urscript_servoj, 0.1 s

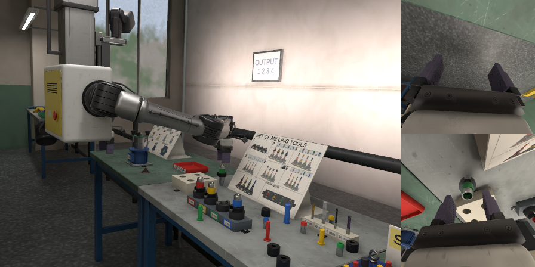R joints 72 23 -75 69 72 -91 63, 637 -147 129, 0 0 -100, -33 -94 0, 56. L joints -20 53 12 144 60 -110 38, 257 369 118, 0 0 -100, 0 -100 0, 94. Torso joints 350. Base. Camera -391 -1361 458, 59 80 -13, 81 -59 4
servoj([1.2571, 0.3979, -1.3114, 1.2089, 1.2508, -1.5919, 1.1066]) # right
rq_move(102) # right
servoj([-0.3434, 0.9320, 0.2027, 2.5106, 1.0402, -1.9271, 0.6639]) # left
rq_move(0) # left
set_torso([0.350])
set_base([0.000, 0.000, 0.0000])

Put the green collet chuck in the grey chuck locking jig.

servoj([1.2537, 0.3992, -1.3119, 1.2113, 1.2485, -1.5886, 1.1076]) # right
servoj([-0.3437, 0.9320, 0.2035, 2.5106, 1.0407, -1.9271, 0.6636]) # left
set_base([0.000, 0.000, -0.0002])
